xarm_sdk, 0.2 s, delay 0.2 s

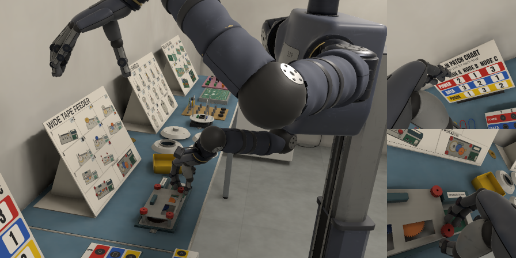R 338 -150 51, 0 0 -100, 54 -84 0, 26, tips 15 27 124, 23 67 125, 6 67 125, -10 41 66, -22 39 59. L 559 253 503, 0 0 -100, -100 0 0, 96, tips 15 12 123, 21 -106 124, 4 -106 125, -13 -107 122, -28 -104 102. Base. Camera 475 1068 699, -12 -93 -35, -99 10 7
right.set_servo_cartesian([338.5, -149.7, 50.9, -179.9, 0.2, 32.4])
right.set_gripper_position(227)
right.move_thumb(14.9, 26.6, 124.2)
right.move_index(23.3, 67.1, 125.0)
right.move_middle(6.0, 67.3, 124.8)
right.move_ring(-9.8, 40.7, 66.2)
right.move_little(-21.7, 39.4, 59.3)
left.set_servo_cartesian([559.4, 253.4, 503.2, 180.0, 0.0, -90.0])
left.set_gripper_position(850)
left.move_thumb(15.1, 12.0, 123.1)
left.move_index(21.1, -105.7, 124.2)
left.move_middle(4.0, -106.2, 125.3)
left.move_ring(-12.5, -106.9, 121.5)
left.move_little(-28.1, -104.4, 102.2)
base.move(0.0, 0.0, 0.0)

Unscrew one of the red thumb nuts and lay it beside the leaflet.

right.set_servo_cartesian([339.2, -149.3, 50.5, -179.9, 0.1, 35.8])
right.set_gripper_position(128)
right.move_thumb(15.0, 33.2, 124.2)
right.move_index(23.4, 60.4, 125.0)
right.move_middle(6.0, 60.6, 124.8)
right.move_ring(-9.8, 40.7, 66.3)
right.move_little(-21.5, 39.5, 59.4)
left.set_servo_cartesian([559.9, 253.6, 503.0, 180.1, 0.0, -90.0])
